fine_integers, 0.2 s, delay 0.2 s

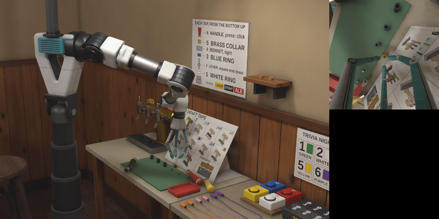R 386 -418 67, -7 5 -100, 85 -52 -9, 28, tips 0 -20 200, 18 10 200, -18 10 199. Base. Camera -1596 -1310 882, 87 42 -25, 43 -90 0
38573,-41766,6702,-26764,-14917,656,2813,0,-2024,19974,1786,999,20000,-1792,1034,19932,0,0,0

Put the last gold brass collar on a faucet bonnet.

38542,-41825,5780,-26799,-14914,666,2822,0,-2029,19972,1798,996,19995,-1800,1039,19926,-2,15,-1
